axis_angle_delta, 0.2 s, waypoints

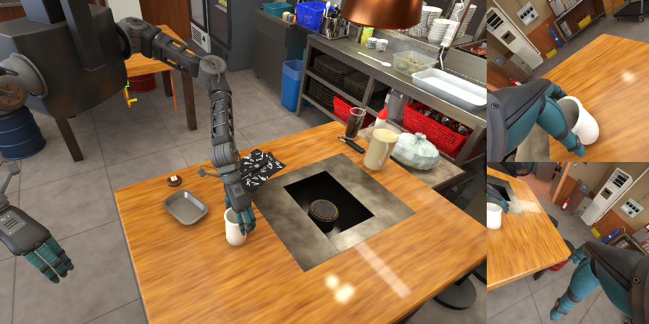R 403 -462 313, 0 0 -100, 100 0 0, 96, tips 15 -12 123, 21 106 124, 4 106 125, -13 107 122. L 631 -36 104, 0 0 -100, -85 52 0, 96, tips 15 10 124, 21 -103 125, 4 -104 125, -12 -104 122. Base. Camera 930 -582 889, -34 68 -65, 88 47 2

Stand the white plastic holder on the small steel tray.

right position: 0.0 0.0 0.0
left position: -0.1 0.0 0.0; gripper: 7.7; thumb: 0.0 -1.3 0.1; index: 0.0 1.4 0.1; middle: 0.0 1.2 0.0; ring: 0.0 1.2 0.0
base: 0.0 0.0 0.0
